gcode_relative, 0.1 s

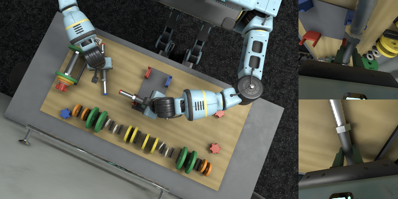R 495 -299 27, 0 0 -100, 47 -88 0, 24. L 577 -28 124, 0 -41 -91, 100 -1 0, 24. Base. Camera 664 36 1160, -10 -5 -99, -40 92 -1

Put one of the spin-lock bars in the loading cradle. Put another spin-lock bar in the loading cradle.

T1 G91 G1 X0.0 Y0.0 Z0.0 A0.0 B0.0 C0.0 S0.2
T2 G91 G1 X0.0 Y-0.4 Z-2.3 A-0.2 B-0.1 C0.0 S0.2
